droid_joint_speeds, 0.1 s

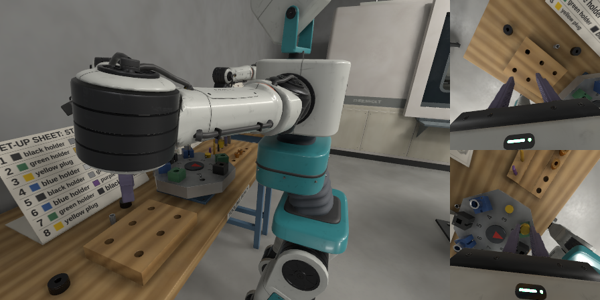R joints 100 39 -94 123 -83 88 -31, 357 -126 177, 1 -1 -100, -91 -42 0, 26. L joints 111 79 -103 121 -83 95 -92, 362 361 194, 0 0 -100, 73 -69 0, 60. Torso joints 377. Base. Camera -45 691 472, 40 -85 -35, -90 -43 2

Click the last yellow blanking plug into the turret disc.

[-0.05, -0.83, 0.03, -0.35, -0.02, -0.08, 0.07, 1.00, -0.05, 0.01, -0.04, 0.03, -0.06, -0.07, 0.01, 0.53, 0.030, 0.000, 0.000, 0.00]
